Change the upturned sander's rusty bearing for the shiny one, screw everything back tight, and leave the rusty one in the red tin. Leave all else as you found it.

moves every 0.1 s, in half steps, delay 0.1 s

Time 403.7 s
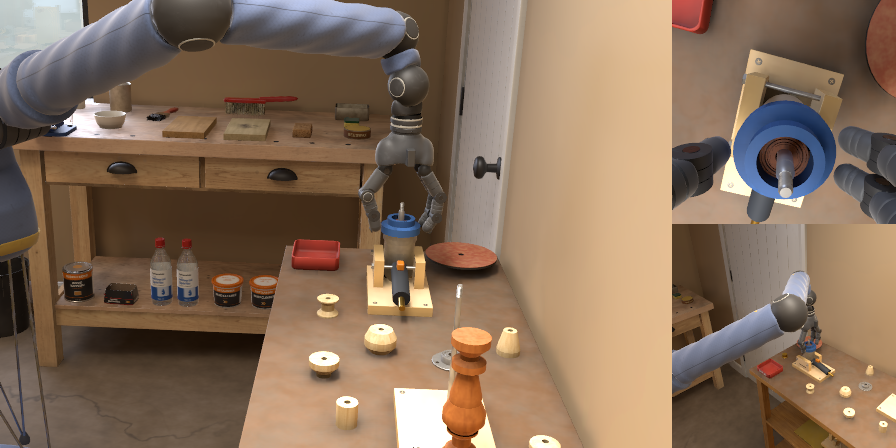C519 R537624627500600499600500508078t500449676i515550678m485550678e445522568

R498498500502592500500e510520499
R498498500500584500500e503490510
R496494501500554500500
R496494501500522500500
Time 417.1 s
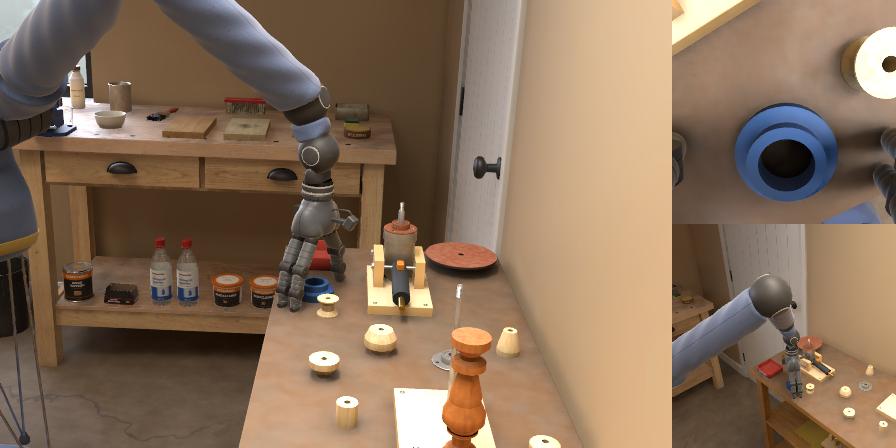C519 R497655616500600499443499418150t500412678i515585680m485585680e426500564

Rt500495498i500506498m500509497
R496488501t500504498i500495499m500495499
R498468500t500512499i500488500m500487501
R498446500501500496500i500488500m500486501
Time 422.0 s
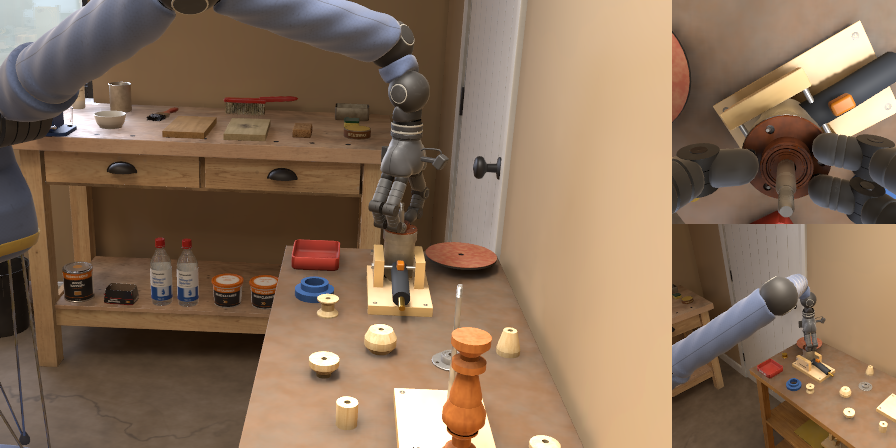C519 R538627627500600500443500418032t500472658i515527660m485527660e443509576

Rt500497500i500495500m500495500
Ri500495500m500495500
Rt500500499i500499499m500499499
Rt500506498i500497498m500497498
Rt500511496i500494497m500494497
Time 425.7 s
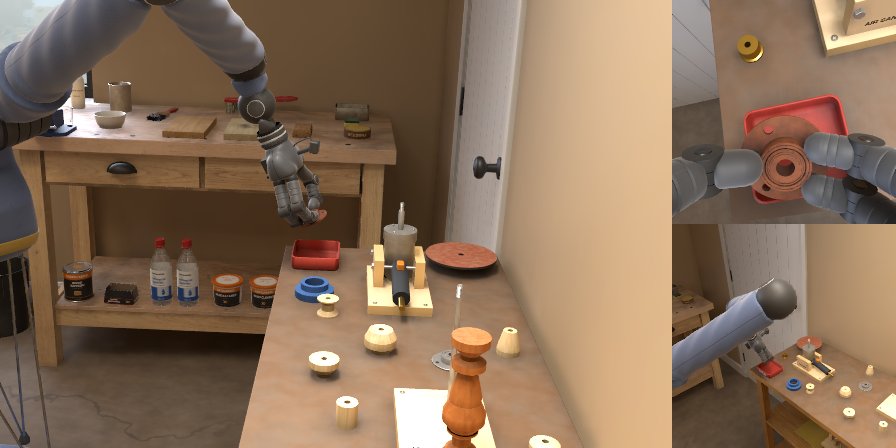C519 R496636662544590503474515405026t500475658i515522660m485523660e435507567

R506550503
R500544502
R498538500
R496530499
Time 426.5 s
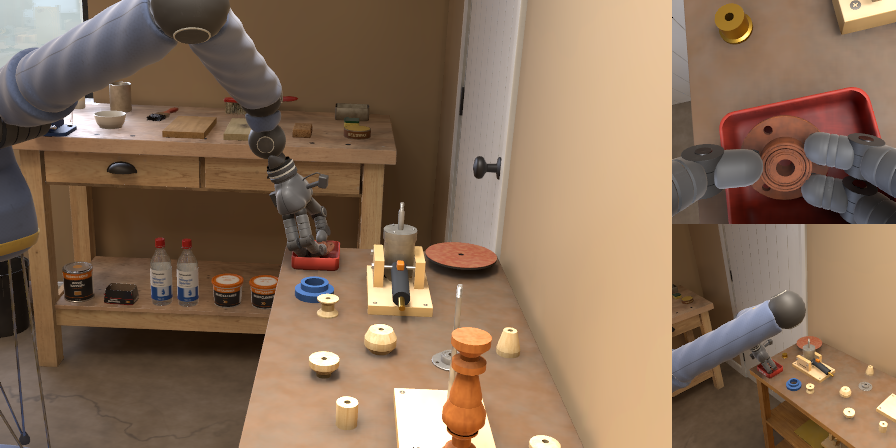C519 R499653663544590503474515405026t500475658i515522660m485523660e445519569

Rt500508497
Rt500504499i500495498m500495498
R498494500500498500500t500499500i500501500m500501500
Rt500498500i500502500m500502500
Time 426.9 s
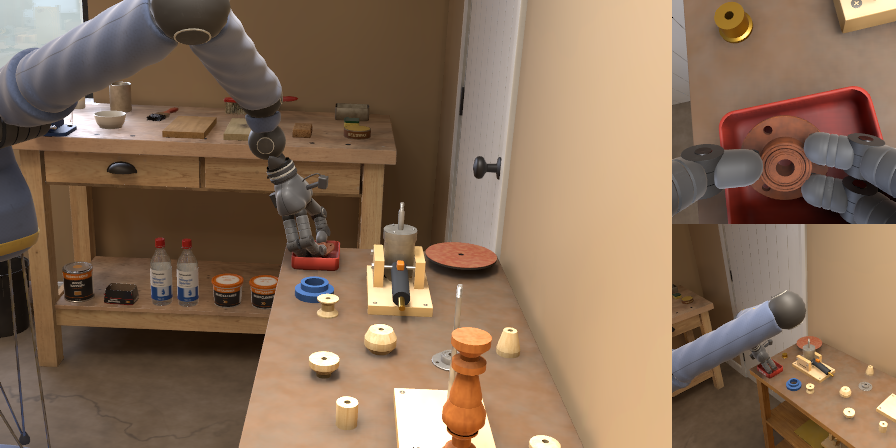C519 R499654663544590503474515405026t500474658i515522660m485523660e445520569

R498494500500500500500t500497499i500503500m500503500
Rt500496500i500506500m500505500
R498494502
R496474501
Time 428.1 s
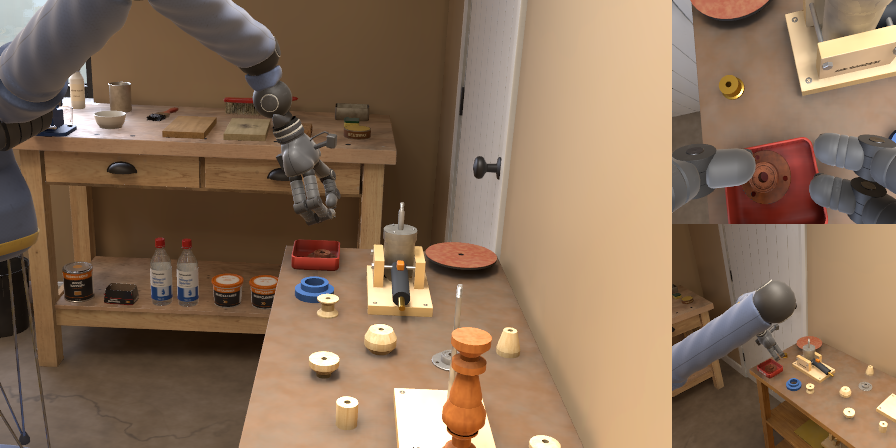C519 R504628650545589501473514405036t500470658i515529660m485529660e425503560

R536472404494506497500e449482475
R536478402492506497500
R536484400492506497500
R536488400494508497500
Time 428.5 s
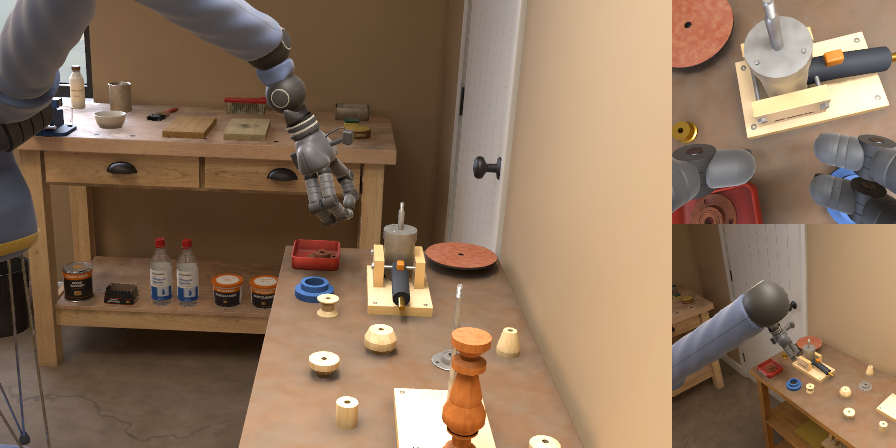C519 R513623629547588495471511405036t500470658i515529660m485529660e413498554

R536494400494508497500
R536498402492506497500
R536502402492506497500
R536506402494506497500
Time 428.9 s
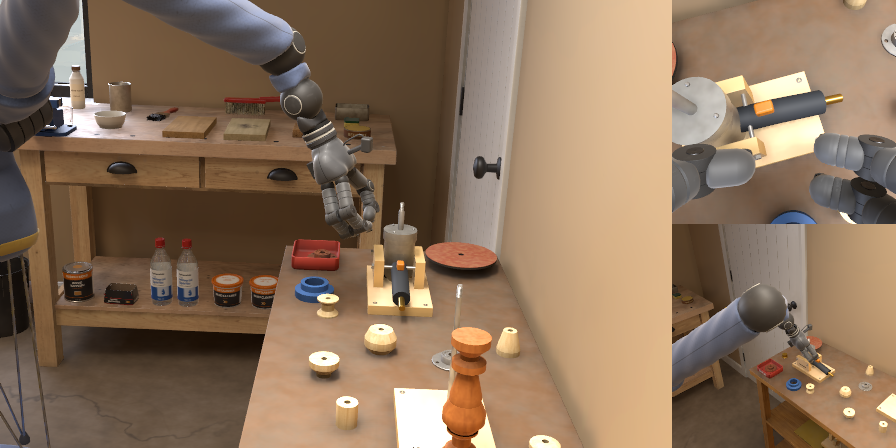C519 R521622607548587490466507406036t500470658i515529660m485529660e407498550

R536510402492506497500
R536514402492506497500
R536518404492506497500
R535524406493504495500
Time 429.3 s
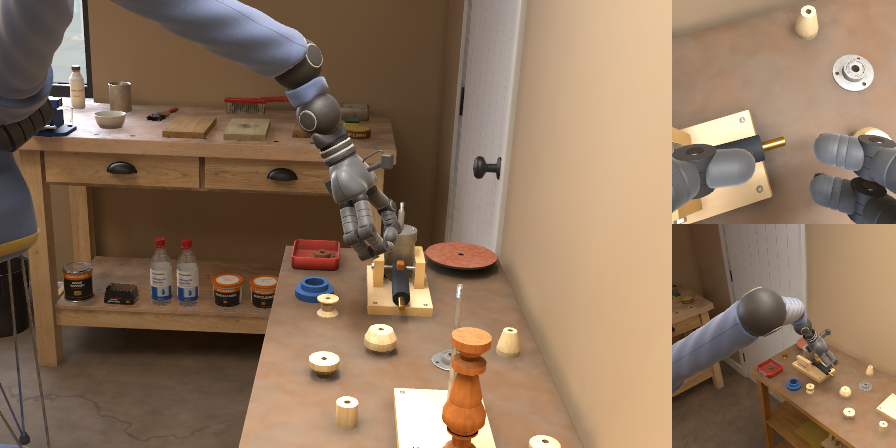C519 R528624588548586484463504407036t500470658i515529660m485529660e405499548

R535528408493504495500
R530528417495504495500
R524528433
R517524452496502497500
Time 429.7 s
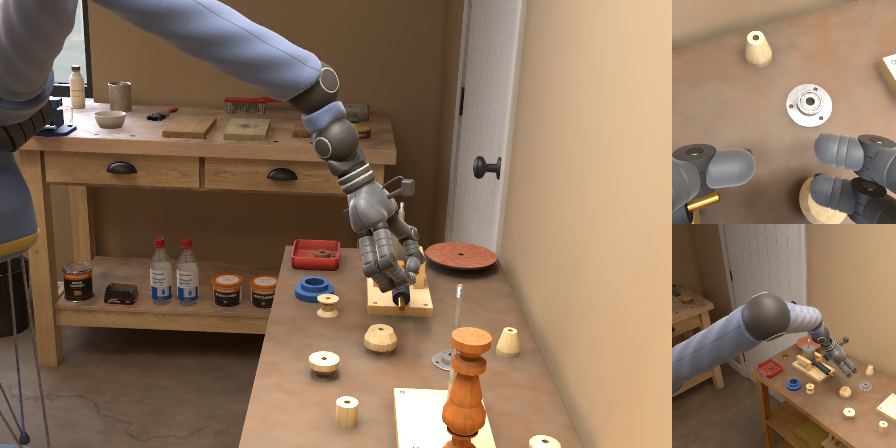C519 R537630568549584479460501408036t500470658i515529660m485529660e406503546

R511516467
R504506484
hold
hold
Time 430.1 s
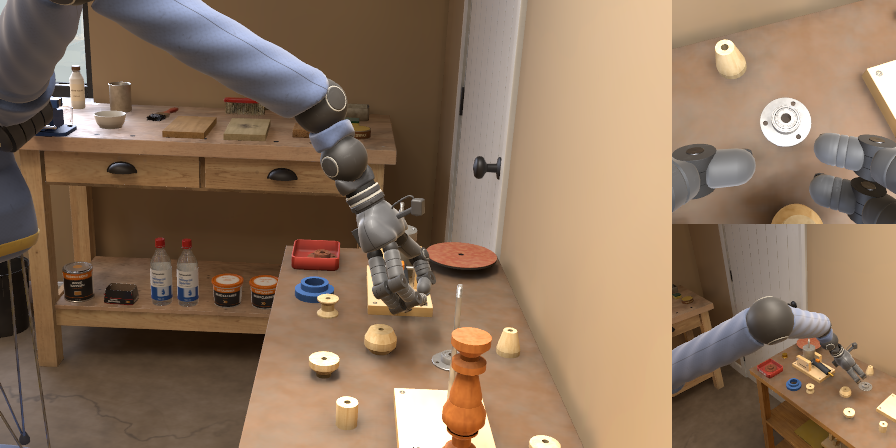C519 R540636558550584477459500409036t500470658i515529660m485529660e408505546

hold
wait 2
R500498502
hold
hold
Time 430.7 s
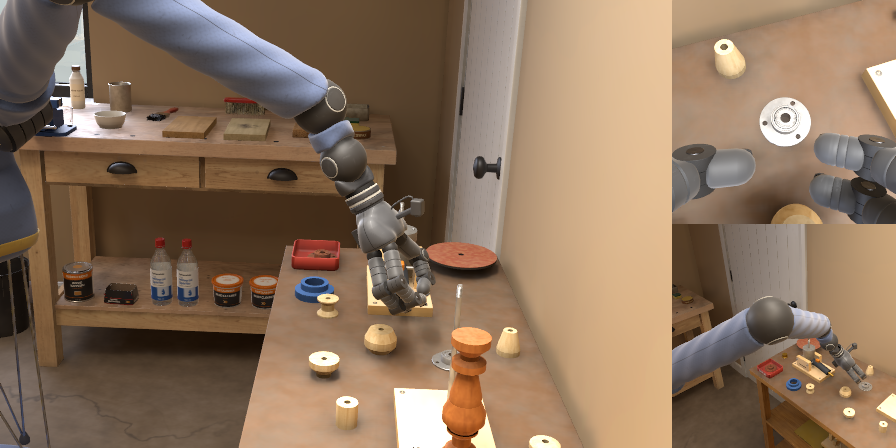C519 R540636558550583477459500409036t500470658i515529660m485529660e408505546

hold
R513508494510510503500t500498501i500502500m500502500e523530493
R528518488519522511500e543550494
R539524483528534516500
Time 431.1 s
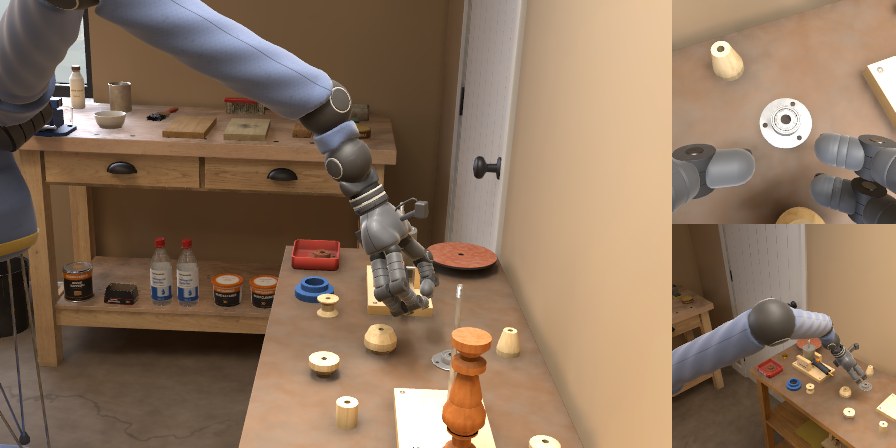C519 R542637557547585479454503411038t500469659i515530660m485529660e409507545

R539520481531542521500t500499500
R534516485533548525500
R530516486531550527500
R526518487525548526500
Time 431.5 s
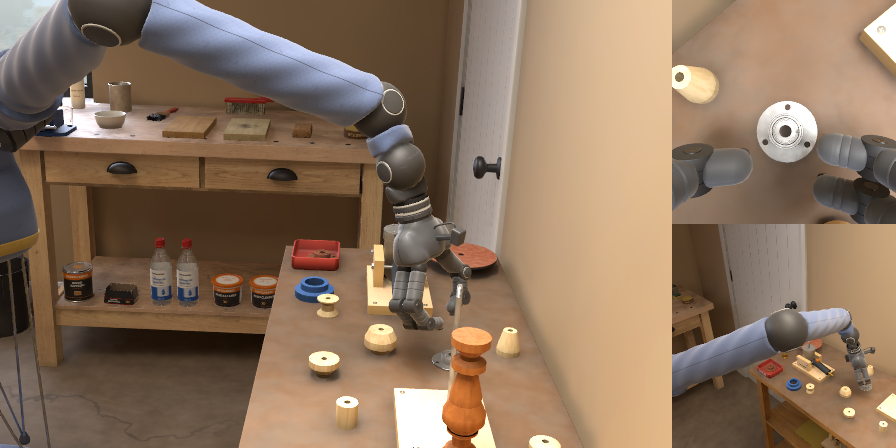C519 R550643554527596488427512432040t500468659i515531660m485531660e421518546

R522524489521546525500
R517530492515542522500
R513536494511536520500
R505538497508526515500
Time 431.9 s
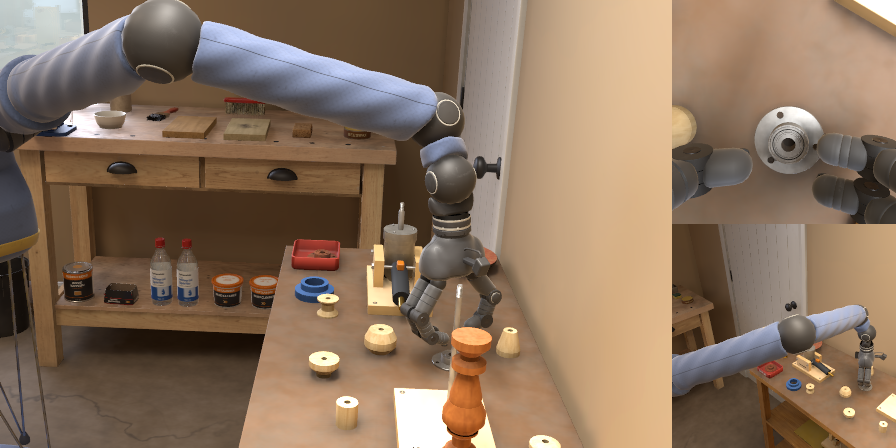C519 R554649552507600497408505462040t500468659i515531660m485531660e438532553

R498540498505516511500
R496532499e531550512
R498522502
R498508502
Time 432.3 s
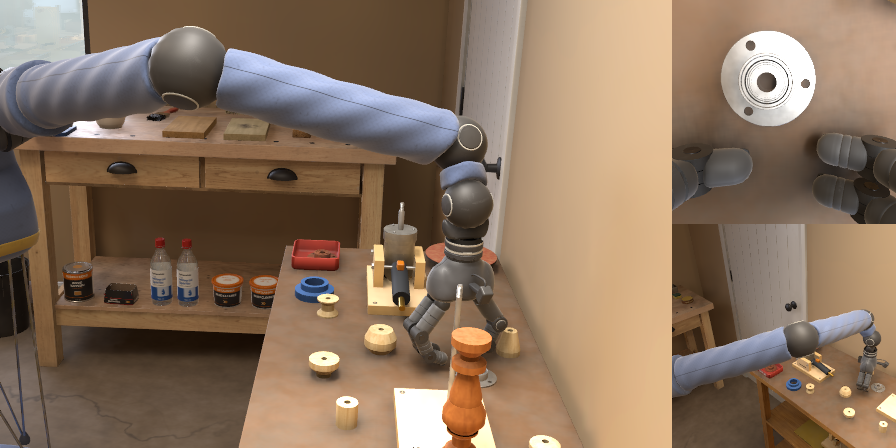C519 R555658552500600500404500472040t500468659i515531660m485531660e446542557

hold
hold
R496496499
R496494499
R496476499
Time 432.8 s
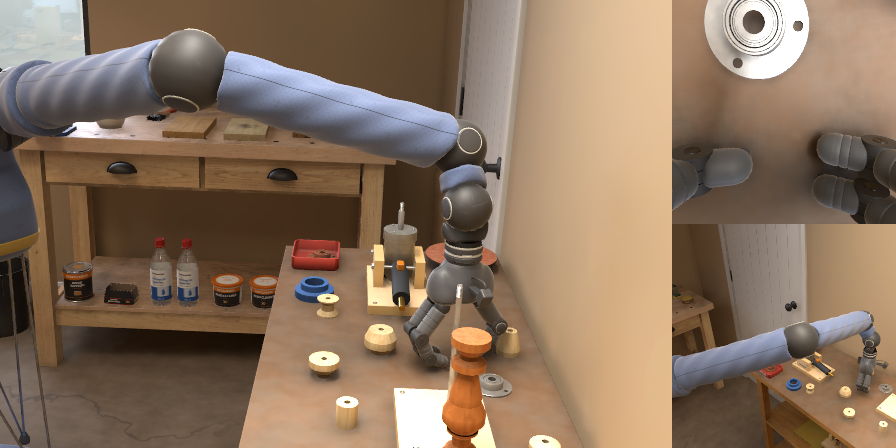C519 R555659552500600500404500471040t500468659i515531660m485531660e446543557

R499456494499502496500
R514448474496510487500
R527454451493516481500
R530472448496518487500
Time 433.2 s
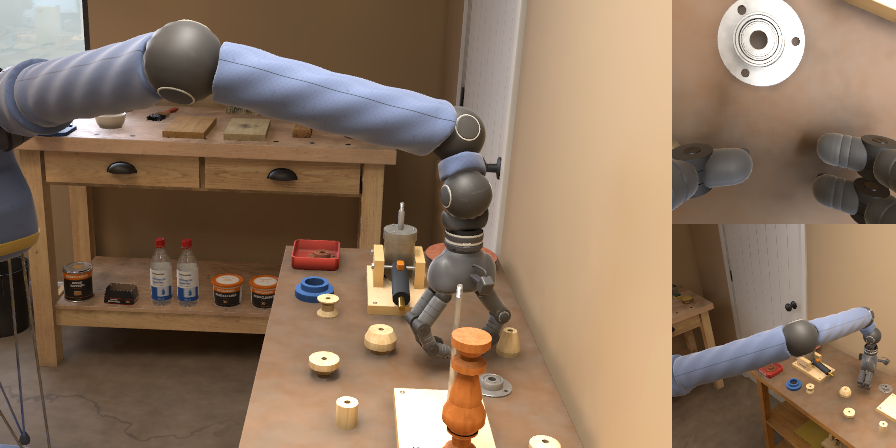C519 R555654551502600499404502473040t500468659i515531660m485531660e443539556

R526490455499516496500e536546519
R526498461500514502500e550562533
R520500471502512502500
R508496485502506502500
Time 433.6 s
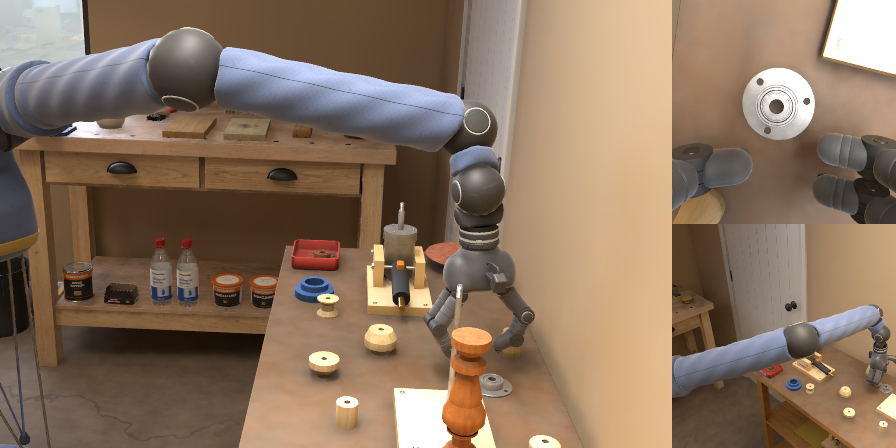C519 R563649539508600496401507486040t500468659i515531660m485531660e447544558

R501494494500502502500
R499496496500502502500
R499502496
R499504496502500502500
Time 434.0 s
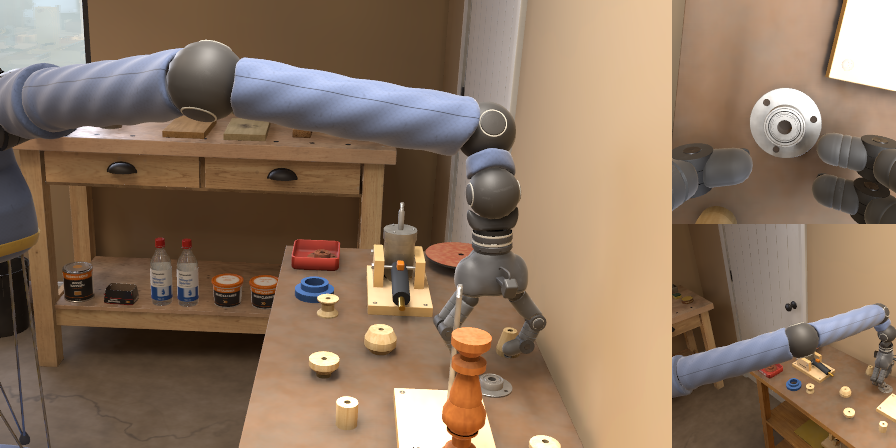C519 R565649536505600497401505490040t500468659i515531660m485531660e452547563

R497504495502502502500
R495502493502502502500
R495500493502502502500
R495498495
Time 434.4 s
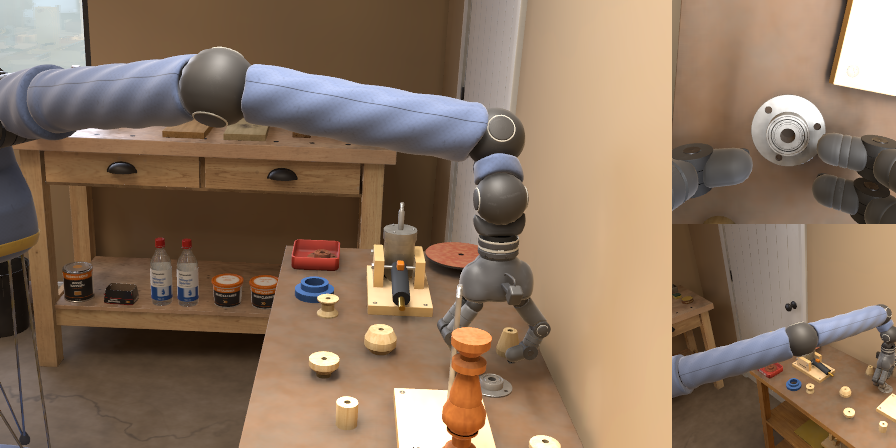C519 R566651535503600498400503491040t500468659i515531660m485531660e456550567

R496500497500502502500
R496500497502500502500
R496502499502500502500e534524545
R496512501502500502500e528532534
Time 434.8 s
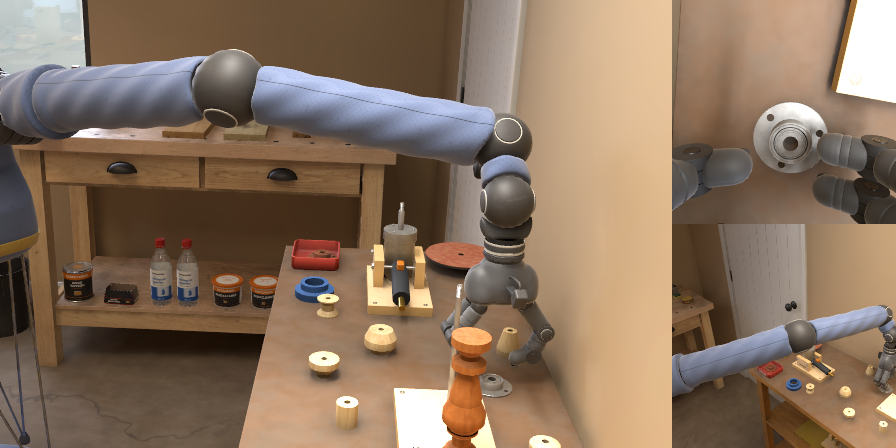C519 R567652533501600499400501492040t500468659i515531660m485531660e460551573

R494526501
R492530501500502500500
R492524501
R492512503
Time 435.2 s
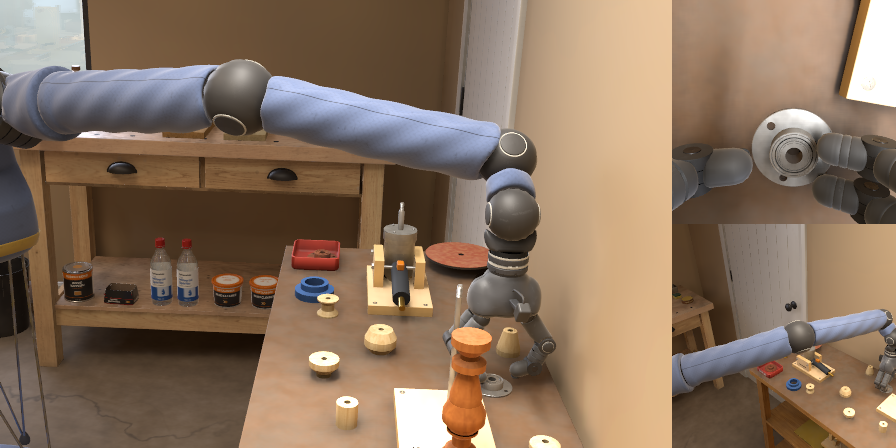C519 R568657533500600500400500493040t500468659i515531660m485531660e463556576

hold
R492498503
hold
hold
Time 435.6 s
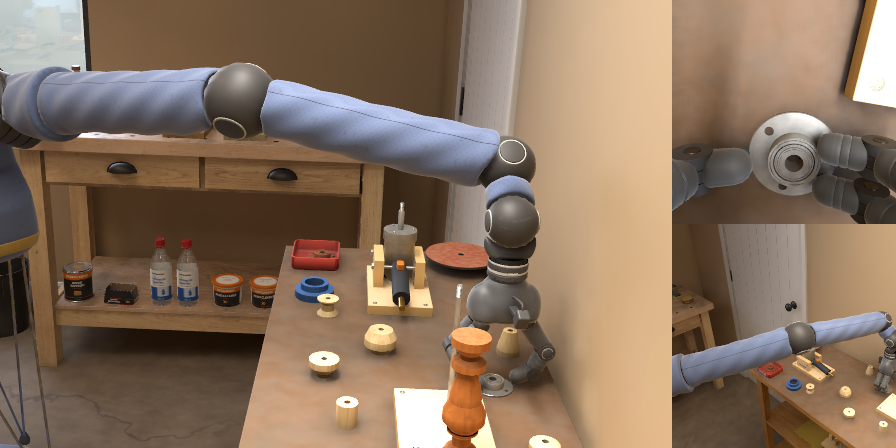C519 R568659533500600500400500493040t500468659i515531660m485531660e463557576

hold
R490496503500500500500i500500499
R486494502
R486494502
hold
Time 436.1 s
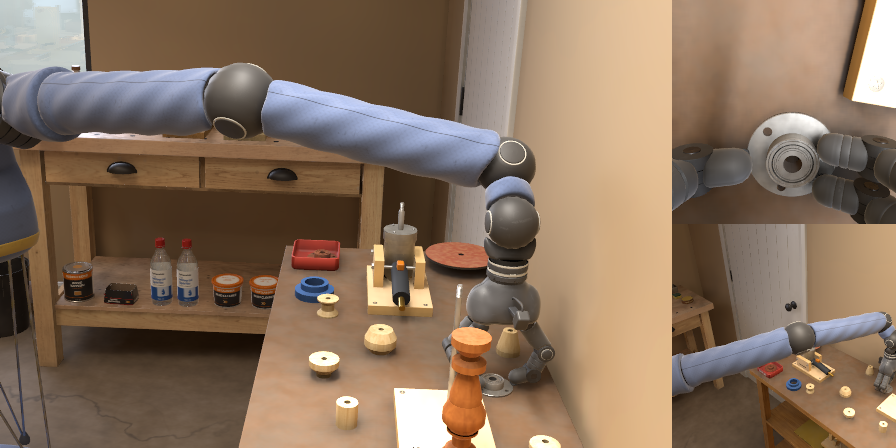C519 R567659533499600500400499493040t500467659i515531660m485531660e463557576

hold
R490496501
R490498501i500500501
R490500503
R490502503
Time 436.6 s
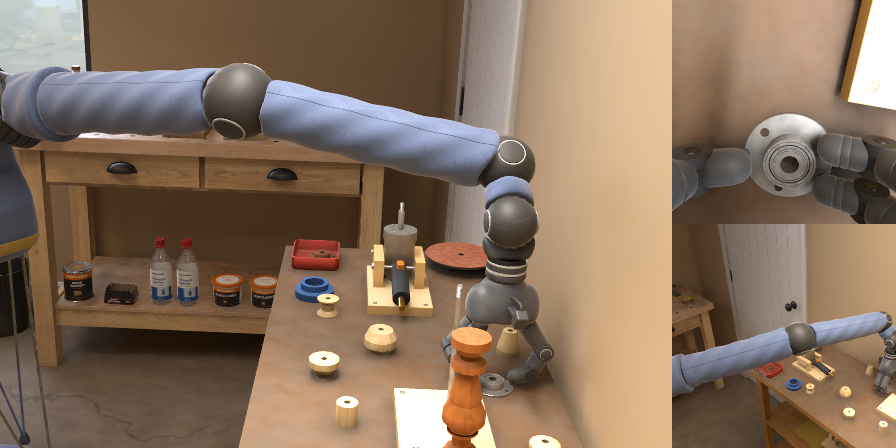C519 R567659532499600500400499493041t500467659i515531660m485531660e463557575

R490502503m500501500
R490496503
Ri500501500
hold
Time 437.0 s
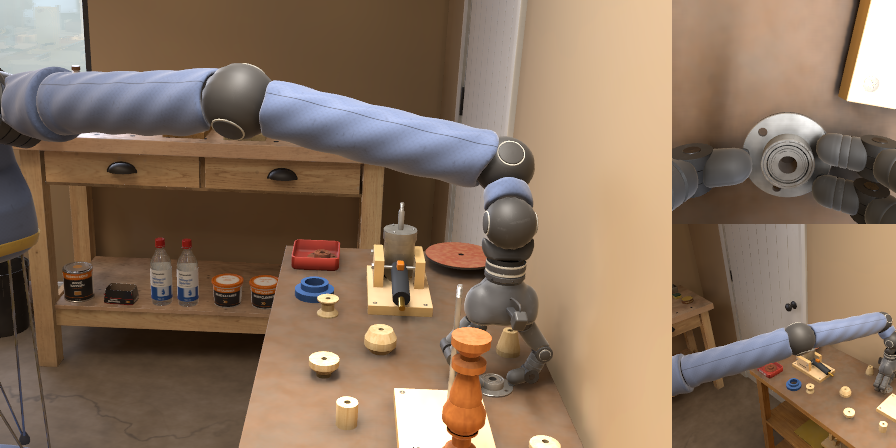C519 R567659533499600500400499493040t500467659i515530660m485530660e463557575

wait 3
Rt500506500i500495500m500495500
hold
Ri500495500
Rt500503500i500495500m500495500
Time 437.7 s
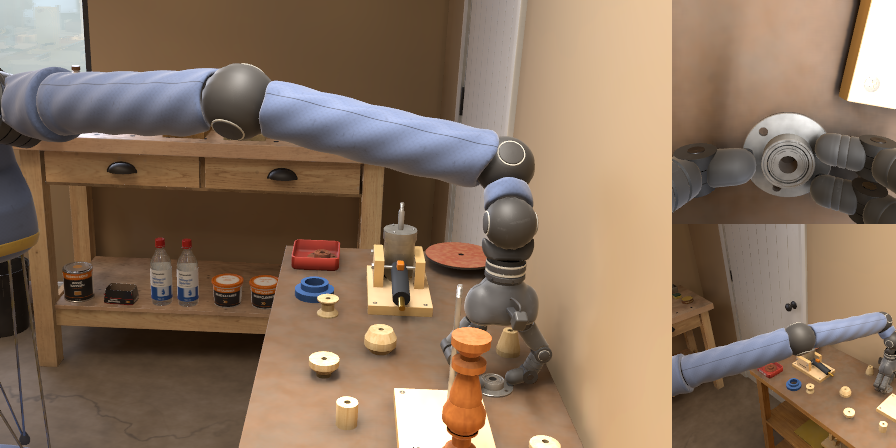C519 R567659533499600500400499493034t500471659i515528660m485528660e462557575

Ri500495500m500495500
Rt500502500i500501500
Rt500497500i500501500m500495500
Rt500501499i500498499m500499500
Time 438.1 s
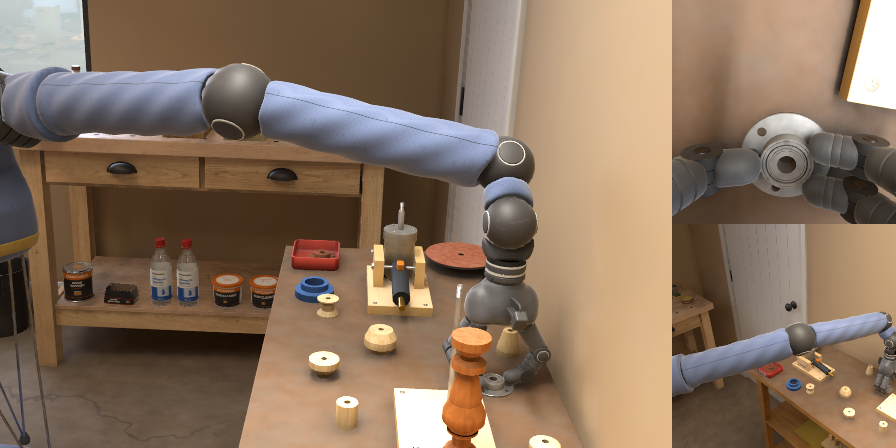C519 R567659533499600500400499493028t500473659i515525660m485523660e462557575

Rt500505497i500493498m500496498
Rt500507497
R492490501t500505498i500495499
R492466501t500506497i500495498
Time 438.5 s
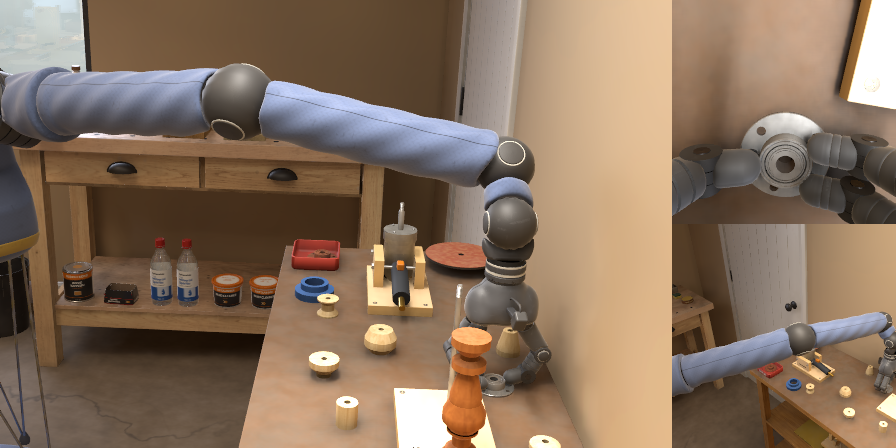C519 R567659533499600500400499493026t500474658i515524660m485522660e462557575

R490448503i500494498m500496498e501474510
R489452505499500496500t500507497i500494497m500495498
R487466504t500507497i500493497
R487478504499498496500t500508497i500492497m500494497
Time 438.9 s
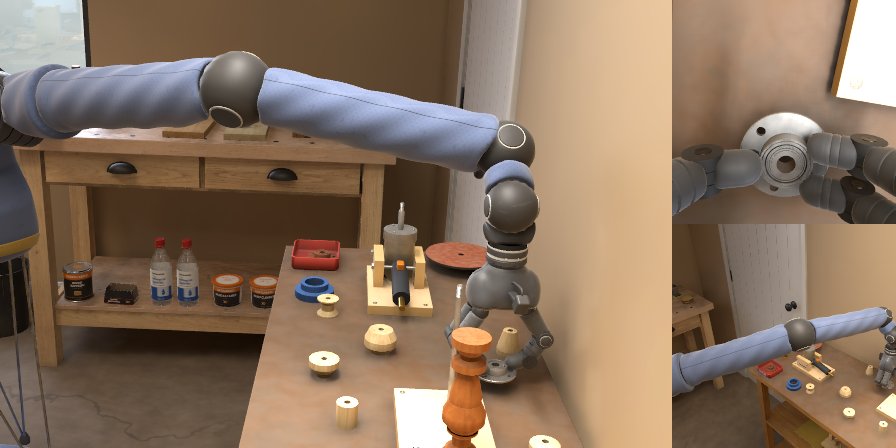C519 R567653532500600500400500493026t500474658i515524660m485522660e461551574

R489480507499498496500t500509496i500491496m500493496
R489480507499500496500t500510496i500490496m500491496
R489478507497500495500
R489478507497498495500
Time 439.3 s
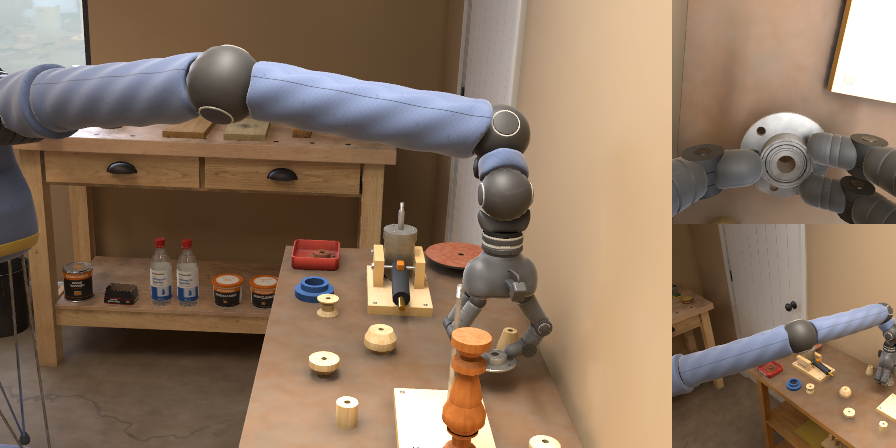C519 R567648533503600499400503492025t500475658i515524660m485521660e457549569

R489476505497498494500e486490484
R490478503e484488488
R489476505499500496500
R491478507499498496500
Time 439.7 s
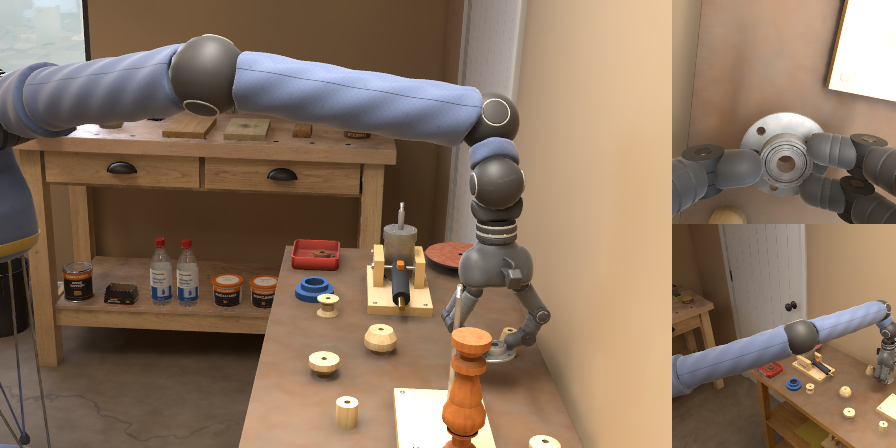C519 R566644534507600496401506491025t500475658i515524660m485521660e452544563

R493478507497498494500
R490474511495498491500e474476482
R486470516495498489500e467464479
R485466520496496487500e465462479
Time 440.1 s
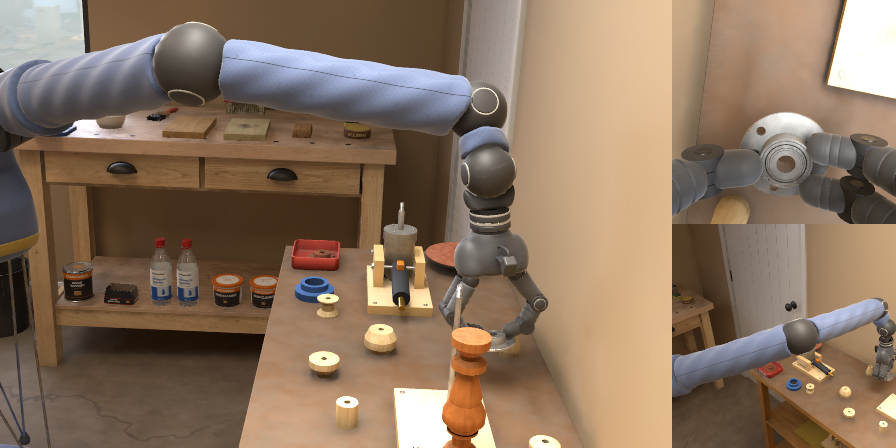C519 R566641535510599494401510490025t500475658i515524660m485521660e446539558

R487466520496496487500e468464483
R489468519496496487500e473466488
R486462528492496485500e461456487
R477448549489492476500e439444475
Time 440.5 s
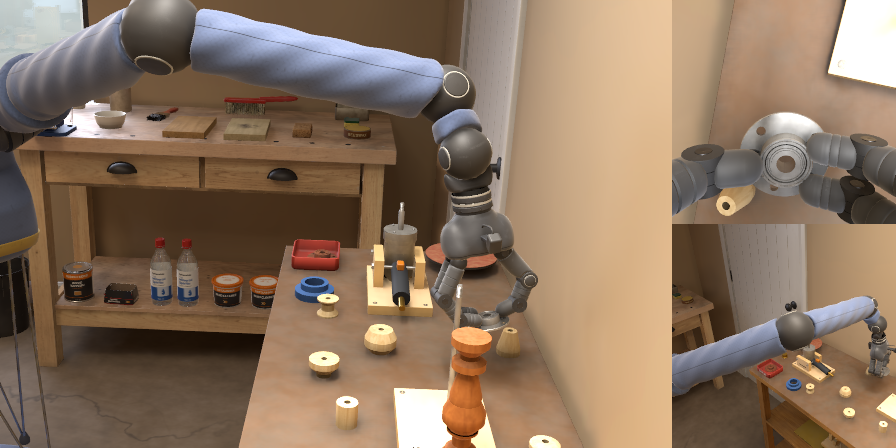C519 R564634540521597490403519486025t500475658i515524660m485521660e436527554

R468436568486488472500
R465432580484484469500
R465438590486482474500
R467444594488480482500
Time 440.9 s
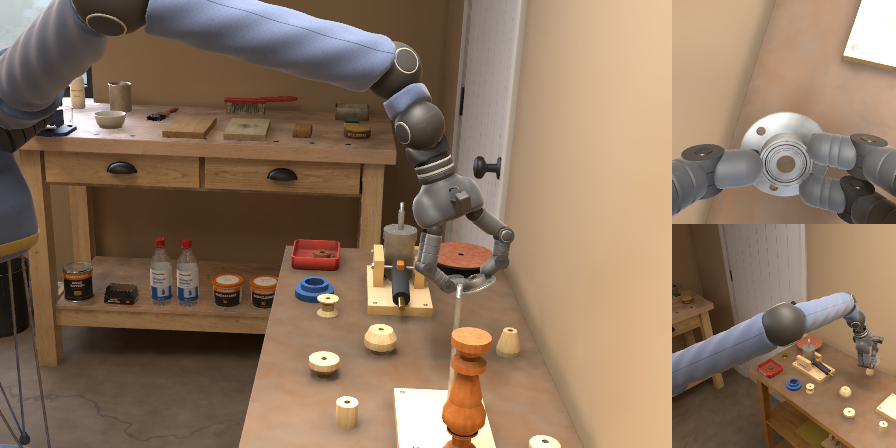C519 R560624550537591483408533477025t500475658i515524660m485521660e420513548

R468450597491478491500
R466454598492478499500t500510497i500489495
R466456600495478505500
R468456600500478514500
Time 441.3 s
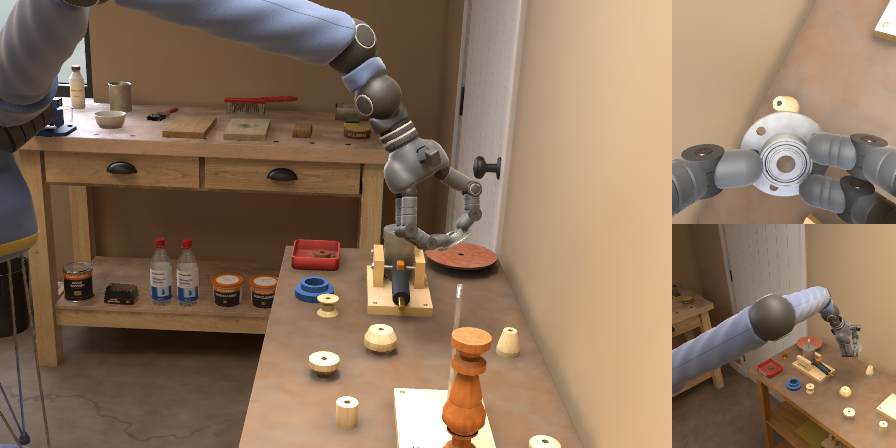C519 R553611573551584482418540459025t500475658i515524660m485521660e412504549

R467462602503478525500
R469468605506478531500e547490543
R471474605507480535500e558494550
R472480601509484538500
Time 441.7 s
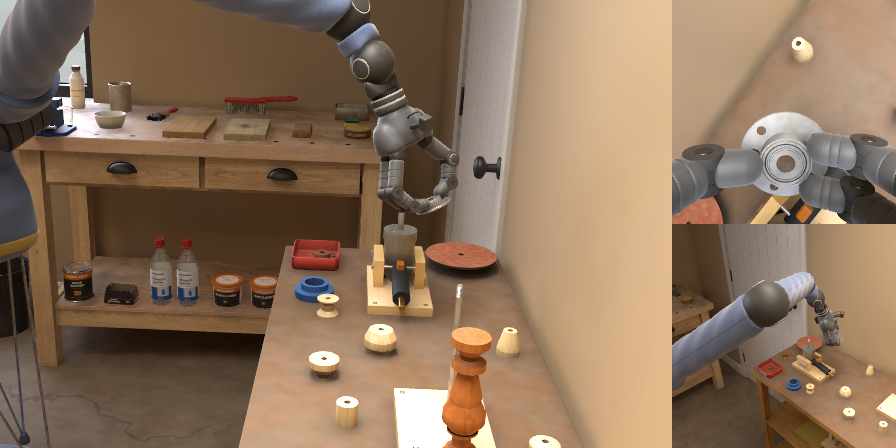C519 R546604595540591490421529446025t500475659i515524660m485521660e415498556

R472486597509488540500
R473494591507490537500
R474506583505490533500
R478522568506492527500
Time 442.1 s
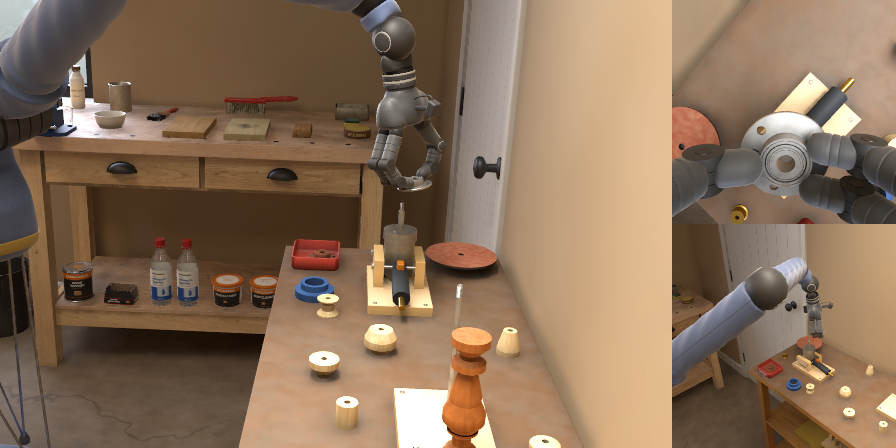C519 R540602616515599497421510439025t500475659i515524660m485521660e427495571

R483532548505496521500
R491534523502498512500
R495526507
R496512501
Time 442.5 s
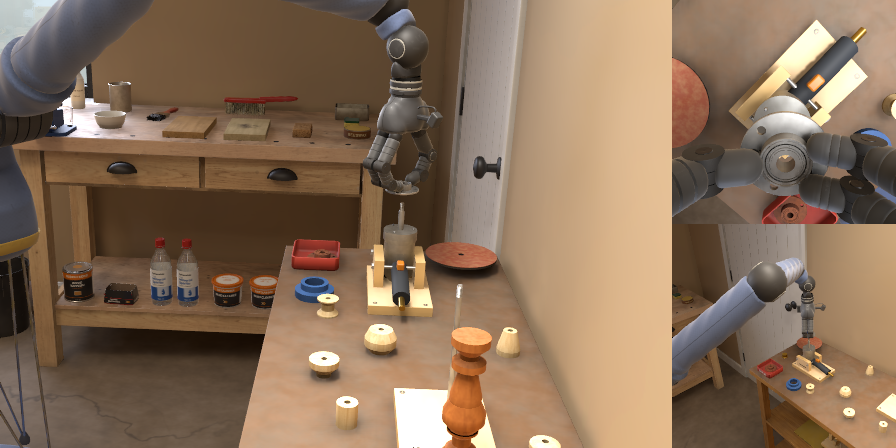C519 R536608627500600499423500436025t500475659i515524660m485521660e437497580

R496500499502500500500
hold
hold
hold
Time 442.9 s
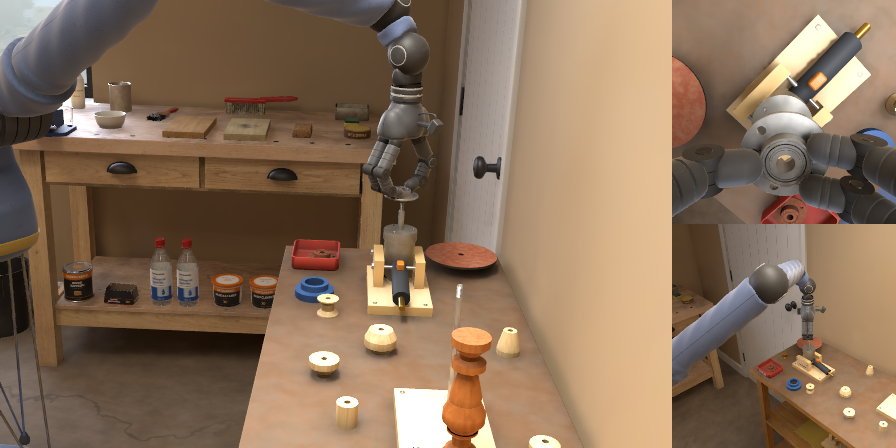C519 R536610628500600500423500436025t500475659i515524660m485521660e437498579

hold
R498496498
R500496498
hold
hold
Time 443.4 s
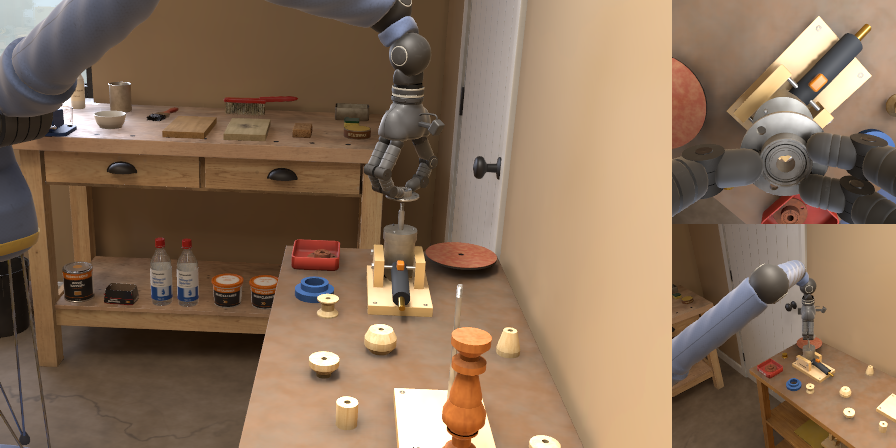C519 R537610627500600500423500436025t500475659i515524660m485521660e438498579

hold
R498498502
R498500502500496498500
R498504502
R496504501
R496506499
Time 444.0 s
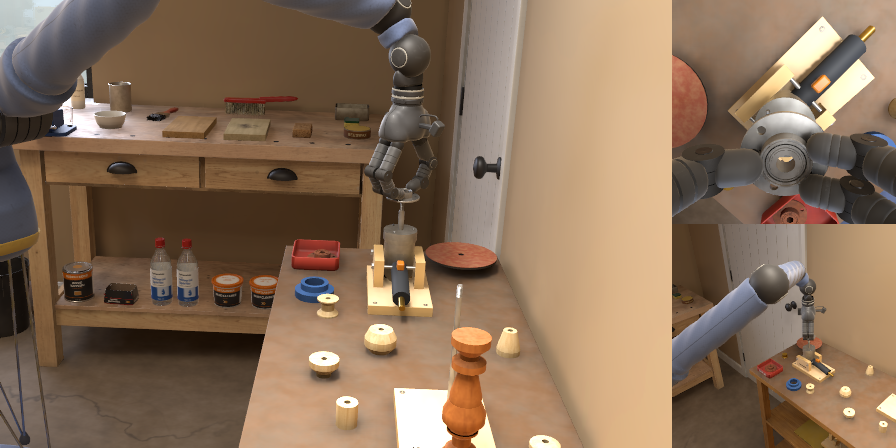C519 R537611628500600500424500435025t500475659i515524660m485521660e438499579

R498506500
R498506500
R496506499
R496506499
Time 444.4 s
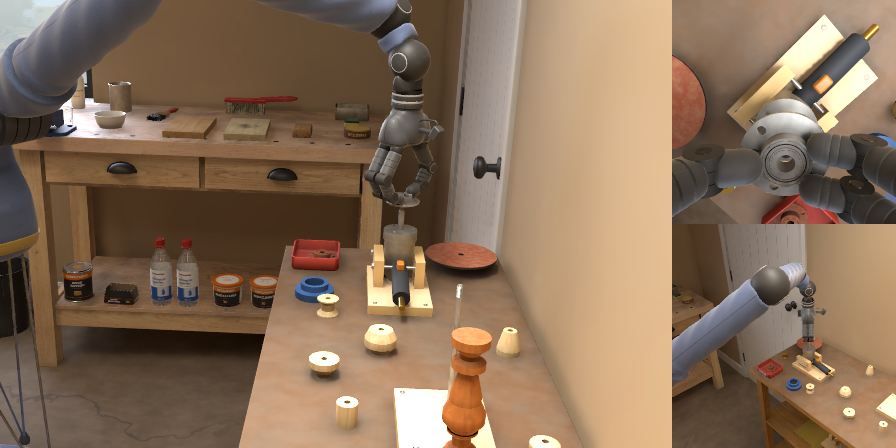C519 R537614628500600500424500435025t500475659i515524660m485521660e438500579

R496506499
R496506499
R498506500
R498504500
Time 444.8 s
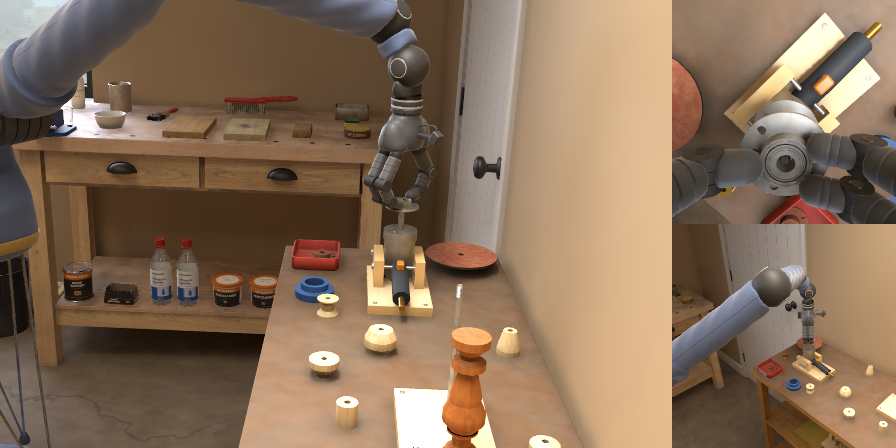C519 R537616628500600500424500435025t500475659i515524660m485521660e439501578

R496506501
R496506501
R498506500
R498506500
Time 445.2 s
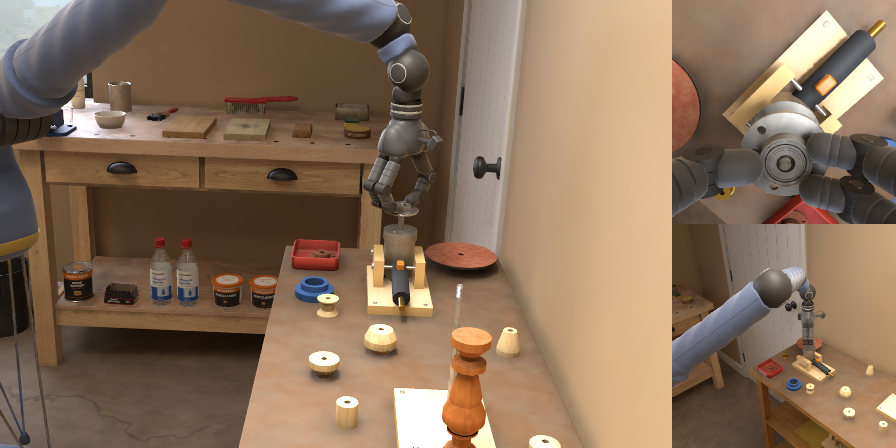C519 R537618628500600500424500435025t500475659i515524660m485521660e440502578

R496506499
R496506499
R496506499
R498508500
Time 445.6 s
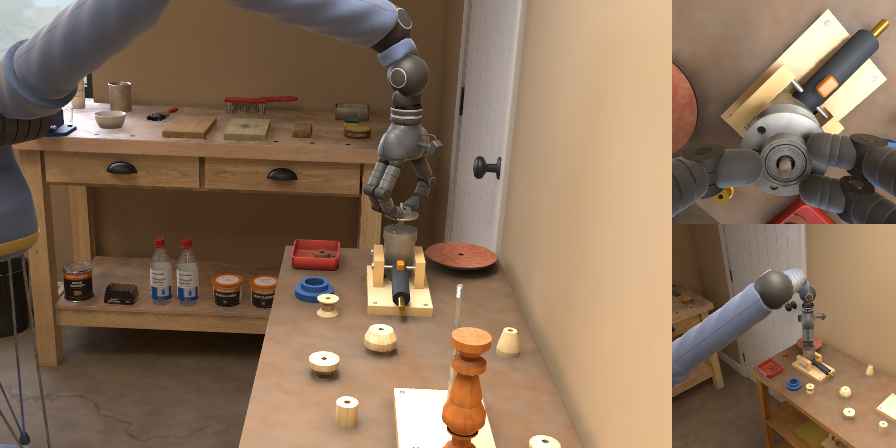C519 R537620628500600500424500435025t500475659i515524660m485521660e440503577

R498508500
R496506499
R496506499
R498506500
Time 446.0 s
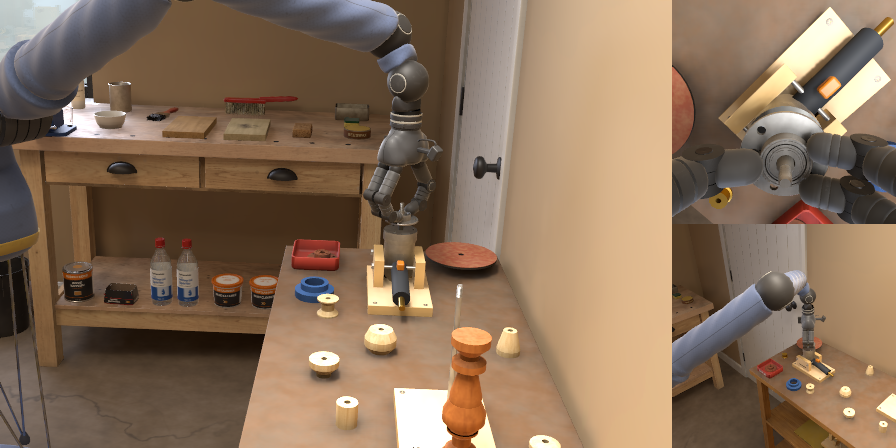C519 R537623628500600500424500435025t500475659i515524660m485521660e441505577

R498506500
R496506499
R496506499
R498506500
